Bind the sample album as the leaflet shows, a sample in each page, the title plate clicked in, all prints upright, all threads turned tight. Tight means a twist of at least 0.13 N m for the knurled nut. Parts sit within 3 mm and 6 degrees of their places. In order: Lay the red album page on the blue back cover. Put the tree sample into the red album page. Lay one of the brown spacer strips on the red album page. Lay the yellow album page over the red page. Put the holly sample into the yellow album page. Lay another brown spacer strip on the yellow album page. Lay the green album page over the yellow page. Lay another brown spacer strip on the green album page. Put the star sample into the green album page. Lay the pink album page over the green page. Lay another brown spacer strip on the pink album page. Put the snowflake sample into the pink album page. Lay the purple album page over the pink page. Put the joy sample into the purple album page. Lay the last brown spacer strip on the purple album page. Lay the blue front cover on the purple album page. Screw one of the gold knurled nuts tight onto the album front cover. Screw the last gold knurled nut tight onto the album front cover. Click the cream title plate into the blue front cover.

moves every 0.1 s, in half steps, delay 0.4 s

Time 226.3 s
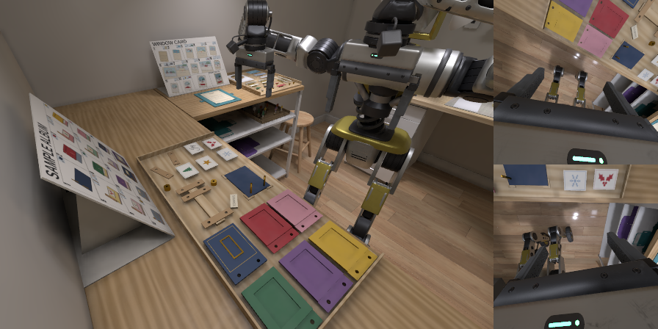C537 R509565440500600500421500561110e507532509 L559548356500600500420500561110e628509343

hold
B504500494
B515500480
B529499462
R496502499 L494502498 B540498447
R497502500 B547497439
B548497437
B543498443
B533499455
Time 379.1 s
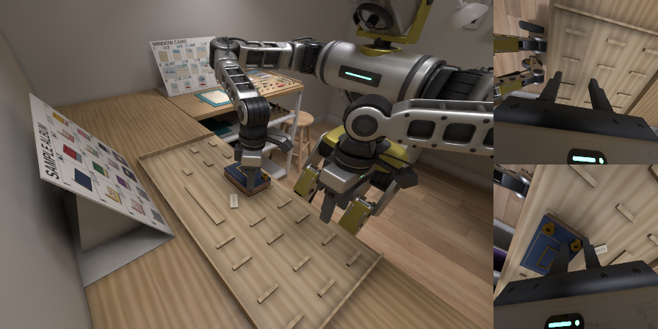C537 R508608374500600500503500400026e486537440 L551593334500600500421500439050e614527301

R500500500500398500500e501494498
R500500500500398500500
R500500500500398500500
R500500500498398499500
R500500500498398499500
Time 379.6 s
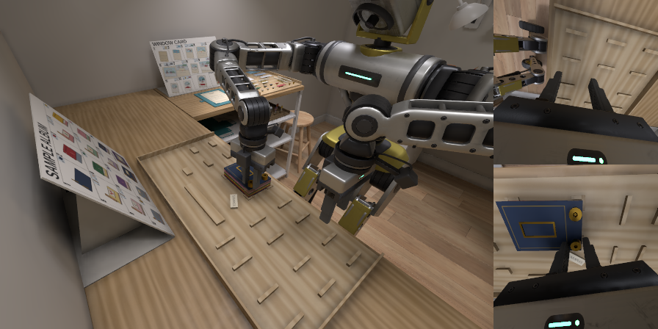C537 R508608374500600500582500443026e486538441 L551593334500600500421500439050e614527301

R500500500500396500500
R500500500500396500500
R500500500500398500500
R500500500500398500500
R500500500500404500500e501494498
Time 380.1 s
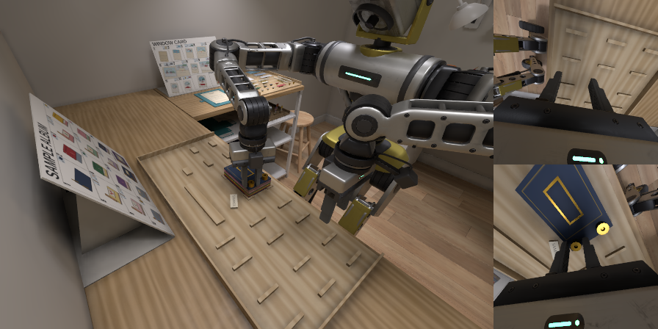C537 R508608374500600500597500524026e486538441 L551593334500600500421500439050e614527301

R500500500500440500500
R500500500499478502500
R502500501500496500500
R500500500500500500483
hold
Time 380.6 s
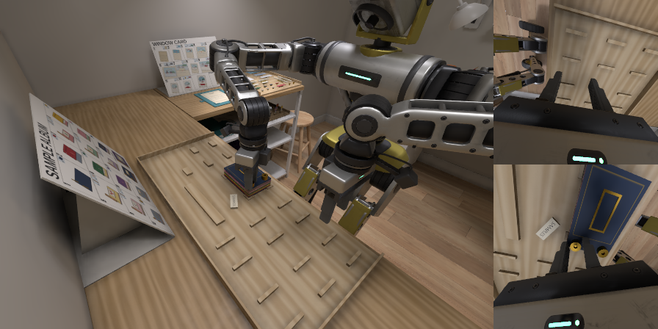C537 R507608374500600500534500594026e486539441 L551593334500600500421500439050e614527301

hold
hold
R500500500500508500500
R500500500500544500500
R500500500500582500500
R500500500500602500500
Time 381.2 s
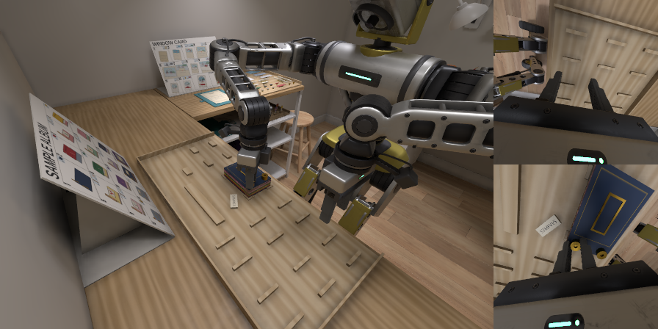C537 R508608374500600500530500595018e486538441 L551593334500600500421500439050e614527301

R500500500500608500500
R500500500500608500500
R500500500500608500500
R500500500500608500500e501494498
R500500500500608500500
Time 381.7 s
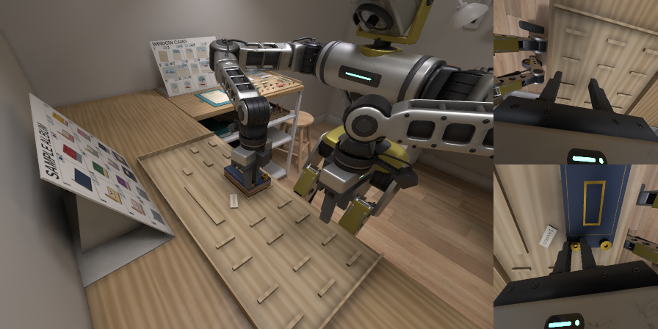C537 R508608374500600500572500569018e486538441 L551593334500600500421500439050e614527301

R500500500500608500500
R500500500500608500500
R500500500500608500500
R500500500500606500500
R500500500500594500500e501492498
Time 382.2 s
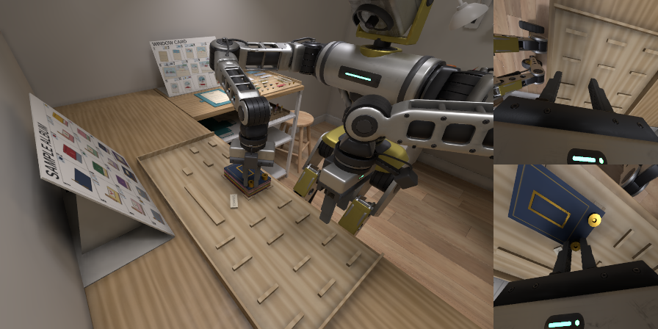C537 R508608374500600500599500488018e486538441 L551593334500600500421500439050e614527301

R500500500498584499500
R500500500498578499500
R500500500500578500500
R500500500500578500500
R500500500500578500500
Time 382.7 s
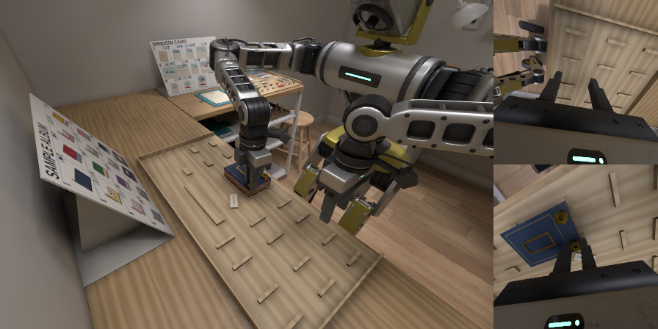C537 R508608374500600500539501408018e486537440 L551593334500600500421500439050e614527301

R500500500498580499500
R500500500500578500500
R500500500500578500500
R500500500501574498500e501496498
R499500502500548500500
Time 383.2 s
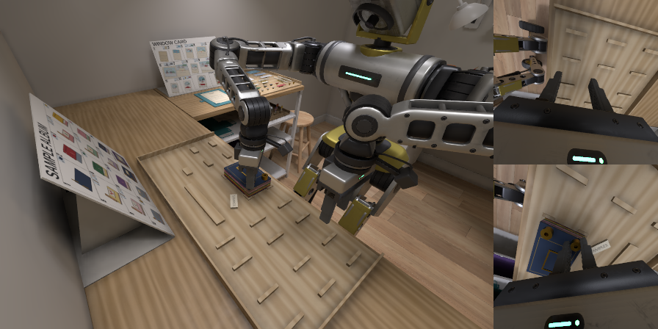C537 R508608374500600500471500404018e486537440 L551593334500600500421500439050e614527301

R499500502500518500500
hold
hold
R500500500500500500510
R500500500500500500509
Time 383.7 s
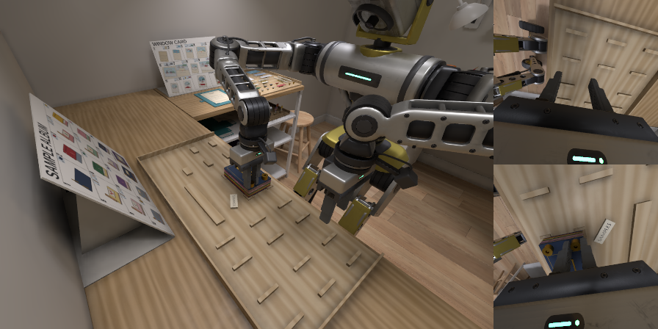C537 R508608374500600500422500437018e486536440 L551593334500600500421500439050e614527301

hold
hold
hold
hold
hold
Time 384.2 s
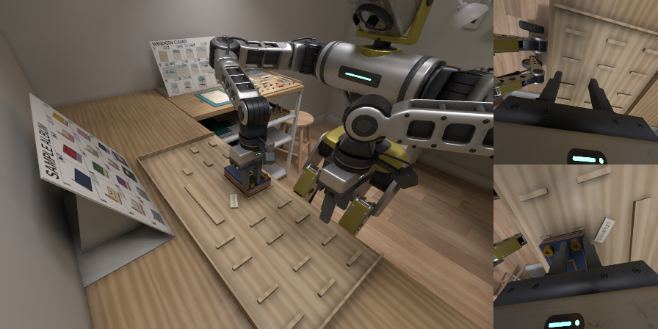C537 R508608374500600500420500440028e486536441 L551593334500600500421500439050e614527301

hold
R500492500500494500500
R498478499500482500500
R497474498500464500500
R497480498500446500500
R496488495500434500503
R496492495500430500500
R496496495500430500500
R495496497500430500500
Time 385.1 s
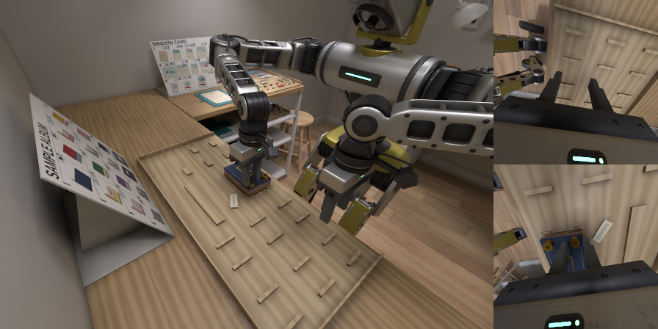C537 R507604373500600500429500430027e486535441 L551593334500600500421500439050e614527301

R495498497500430500500
R495498497500430500500
R496500495500430500500e501496498
R496500495500428500500
R493500496499428502500
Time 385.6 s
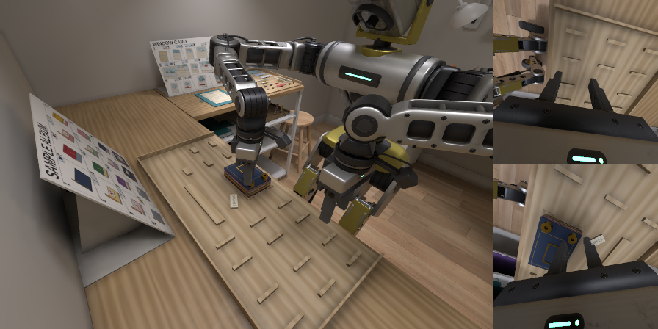C537 R506602372500600500484500401030e486535441 L551593334500600500421500439050e614527301

R495500497499430502500
R495500497500428500500
R496500495500424500500
R494502494500418500500
R493502496500414500500
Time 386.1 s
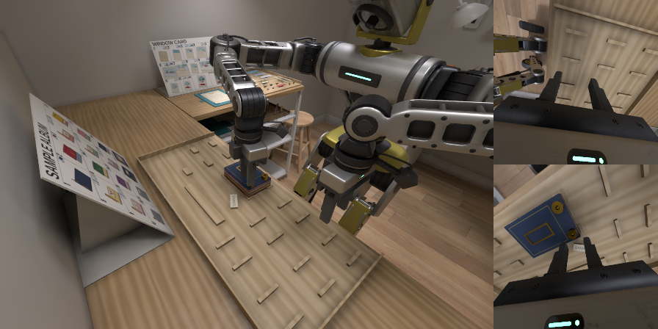C537 R505602371500600500547500412030e486535440 L551593334500600500421500439050e614527301

R493500496500412500500
R494500494500412500500
R494502494500410500500
R493502496500410500500
R493502496500410500500e501496498
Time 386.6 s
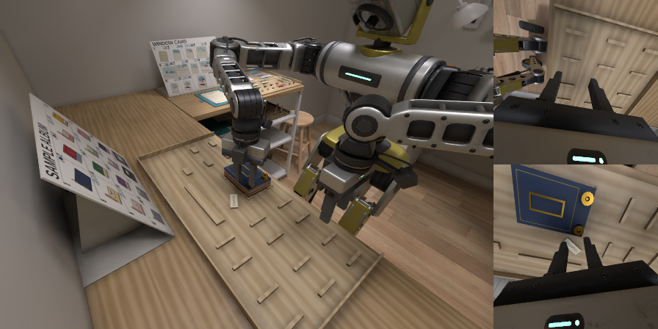C537 R503602370500600500594500465030e486537440 L551593334500600500421500439050e614527301

R494502494500412500500
R494502494500412500500
R494502494500410500500
R493502496500410500500
R495502497500410500500
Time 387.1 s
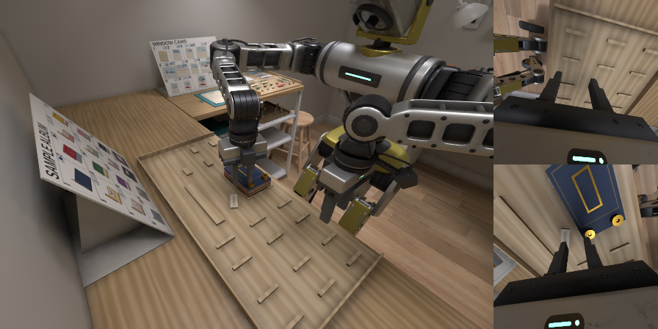C537 R501603369500600500590500544030e487538439 L551593334500600500421500439050e614527301

R493502496500412500500
R494502494500412500500
R494504494500410500500
R494504494500410500500
R493504496500412500500
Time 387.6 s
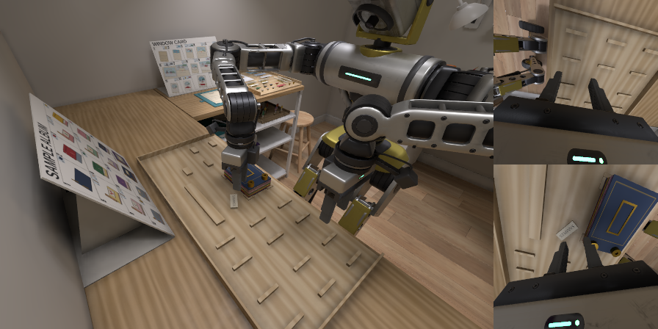C537 R500603368500600501537500593030e487539438 L551593334500600500421500439050e614527301

R493504496500412500500
R494504494500410500500
R494502494498410499500e501496498
R494502494498412499500
R493504496499412502500
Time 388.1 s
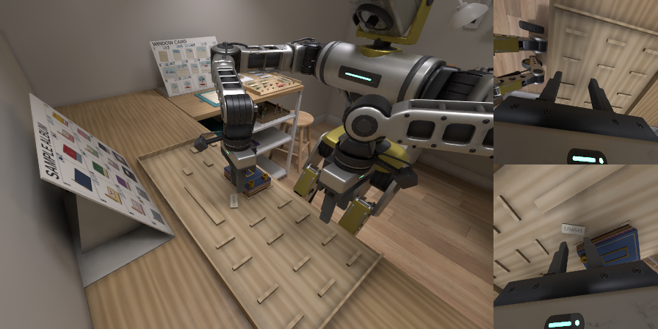C537 R498604367500600500451500587030e487540437 L551593334500600500421500439050e614527301

R496504495499422502500
R497502498500440500500
R498500499500466500500e501514498 Le500502500
R498502499500486500500
hold
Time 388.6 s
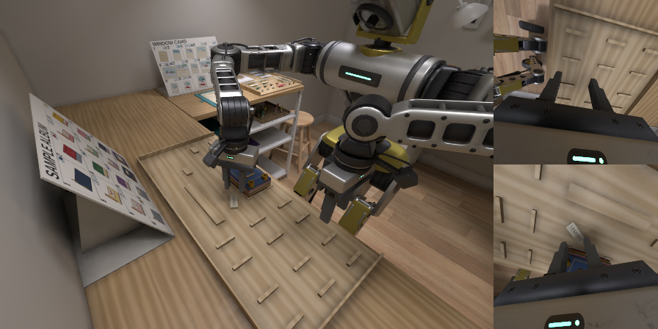C537 R496605365500600500403500524030e487541436 L551593334500600500421500439050e614527301

hold
hold
R500512500
R500526500
R502538501
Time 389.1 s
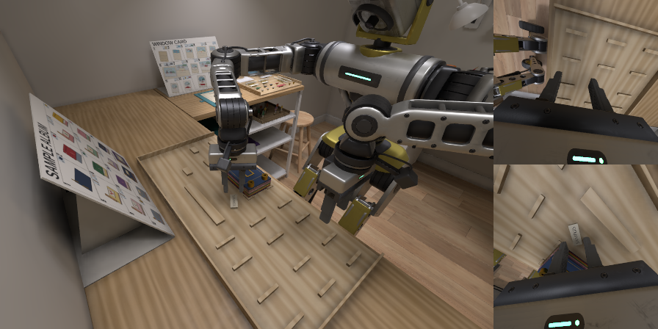C537 R496605365500600500400500494030e487543436 L551593334500600500421500439050e614527301

R500540500
R500534500
R500524500
R499514502502502501500
Re501496498
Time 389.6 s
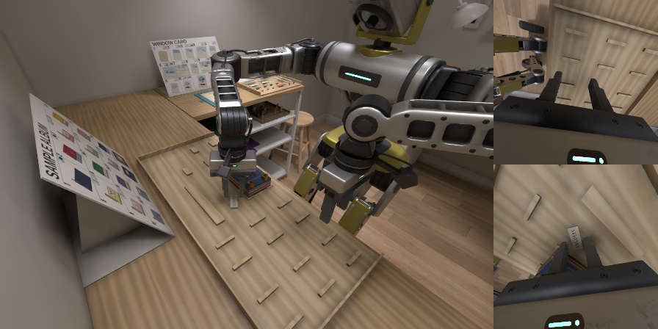C537 R496610365500600500400500494030e488545436 L551593334500600500421500439050e614527301

R500500500500500500500
R501500498500500500479
R500500500500500500500
R500500500
hold
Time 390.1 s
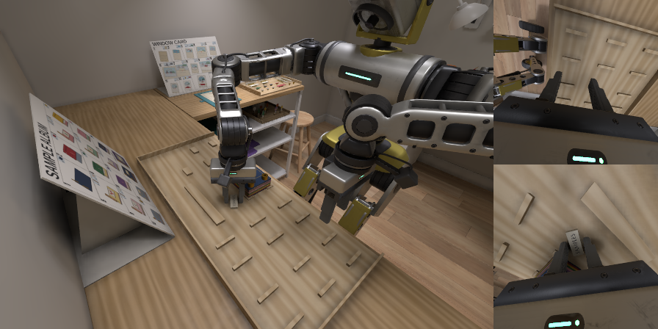C537 R496616365500600500400500495030e488548435 L551593334500600500421500439050e614527301

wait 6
R500496500
R500478500500502500500
R501458503500508500500
R502450513500534500500
R506456522500560500500
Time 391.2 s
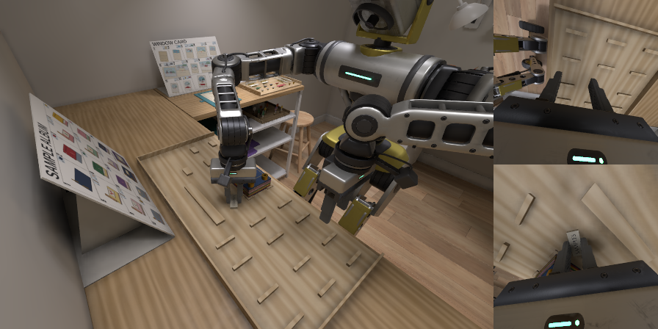C537 R496616365500600500400500495019e488547435 L551593334500600500421500439050e614527301

R509472525500576500500
R508486527500580500500
R508494527501580498500e494490524 Le500502500
R508498527501580498500e494488524
R508502527500580500500
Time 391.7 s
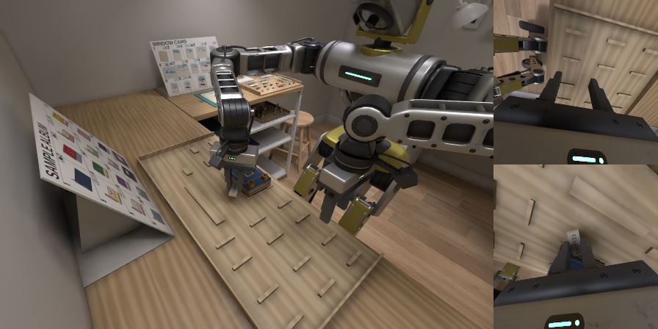C537 R497606368499600500403499525019e487543438 L551593334500600500421500439050e614527301

R508504527500580500500
R508504527500582500500
R508502527501582498500
R508502527501580498500
R510502528500580500500
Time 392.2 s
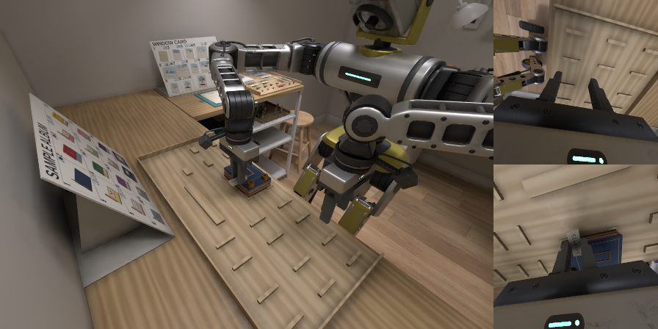C537 R499605375499600500445500584019e485540445 L551593334500600500421500439050e614528301

R508504527500580500500
R508502527500580500500
R508502527500582500500
R509502525500580500500
R506502522501566498500
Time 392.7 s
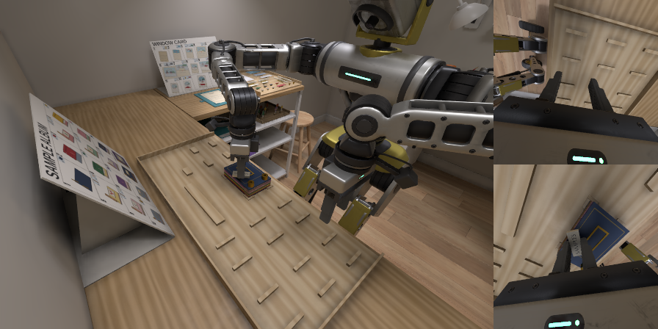C537 R501605383500600500516500599019e484541451 L551593334500600500421500439050e614528301

R505502516501548498500e499494513
R502502508500526500500
R501500503
R500500500500502500500
hold
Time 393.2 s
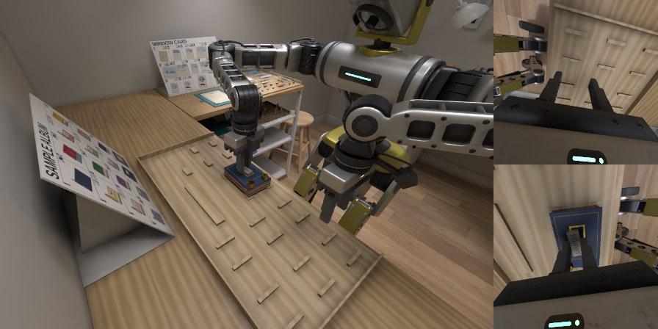C537 R503606389501600500574500567019e483542457 L551593334500600500421500439050e614528301

hold
R502504501
R502508501
R502508501
R500506500
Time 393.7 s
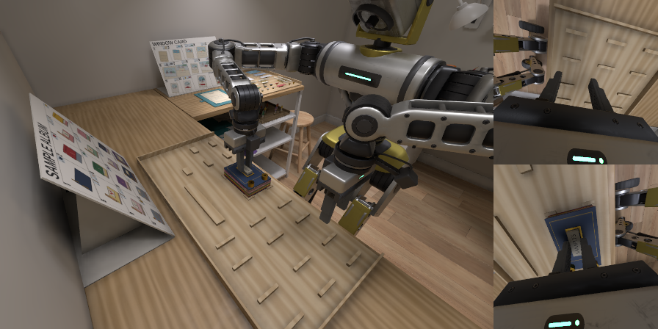C537 R503606390500600500579500561019e483541458 L551593334500600500421500439050e614527301

R500508500
R500512500
R500516500
R500520500
R500524500
R500528500
hold
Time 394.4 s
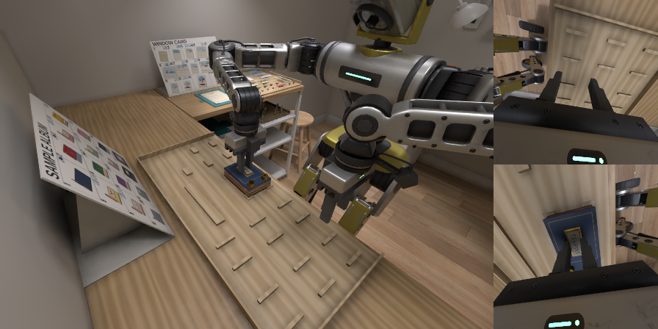C537 R503607390500600500579500561019e483541458 L551593334500600500421500439050e614527301

hold
R500518500
R500512500
R500504500
R500500500
R500498500
hold
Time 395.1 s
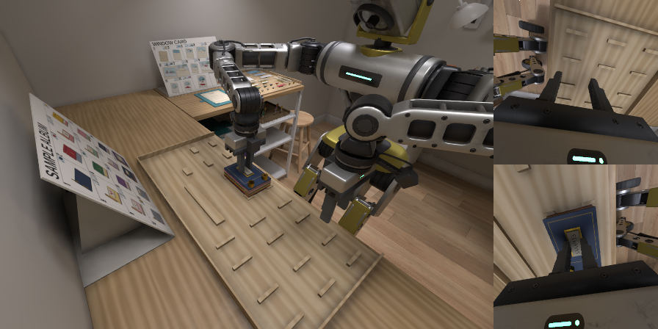C537 R503608390500600500579500561019e483542458 L551593334500600500421500439050e614528301

hold
R500500500
R500500500500500500510
R500502500500500500509
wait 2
R500498500
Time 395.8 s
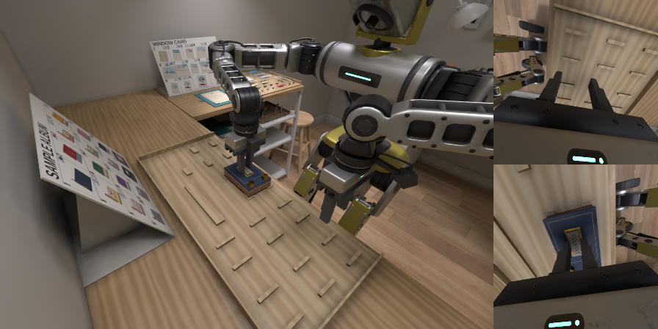C537 R503607390500600500579500561019e483542458 L551593334500600500421500439050e614527301

R498486503
R495476509500500500522
R485476524
R471480539
R456482558
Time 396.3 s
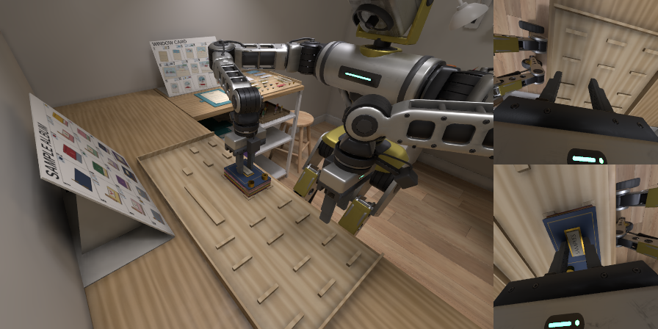C537 R503607390500600500579500561028e483542458 L551593334500600500421500439050e614527301

R446480573
R444478581
R443478583
R442478580
R440478579e527488575
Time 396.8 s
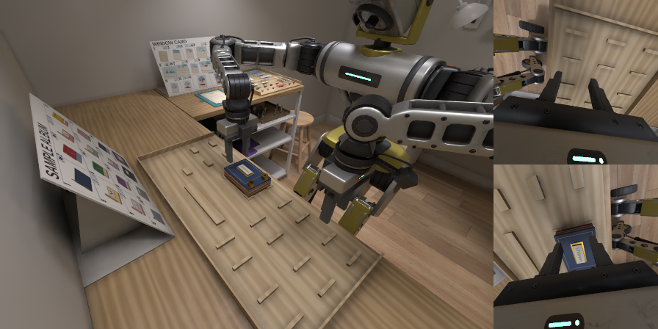C537 R496601400500600500579500561050e483539468 L551593334500600500421500439050e614527301

R446480573e528490566
R456482563
R468486546
R476490530
R488496514
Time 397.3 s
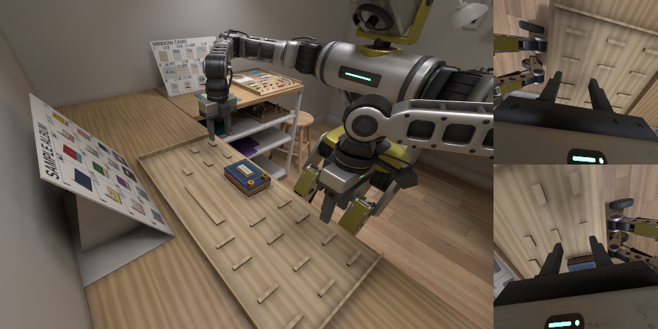C537 R481595421500600500579500561050e488538491 L551593334500600500421500439050e614527301

R497500505
hold
hold
hold
hold
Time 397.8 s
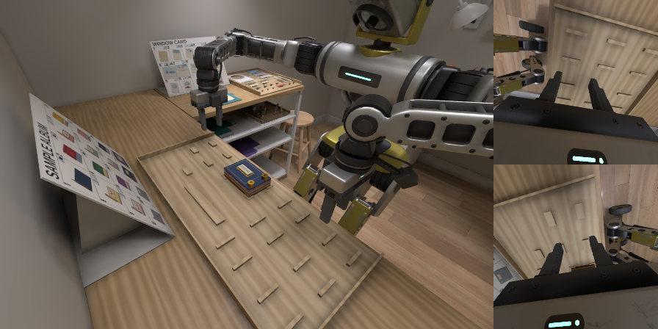C537 R474593430500600500579500561050e493538500 L551593334500600500421500439050e614528301

hold
hold
hold
hold
hold
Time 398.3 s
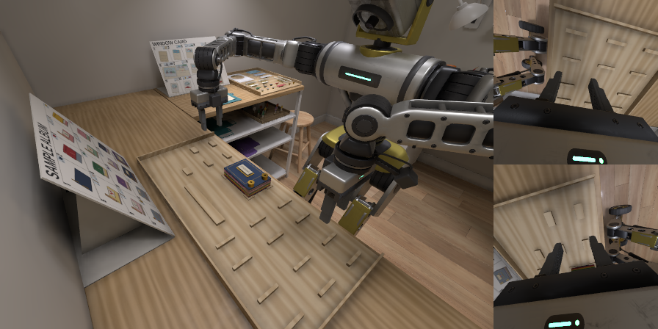C537 R474593431500600500579500561050e493538500 L551593334500600500421500439050e614528301

hold
hold
hold
hold
hold
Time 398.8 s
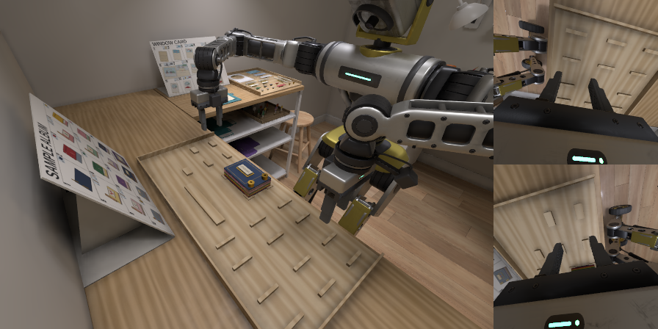C537 R474593431500600500579500561050e493538500 L551593334500600500421500439050e614528301

done
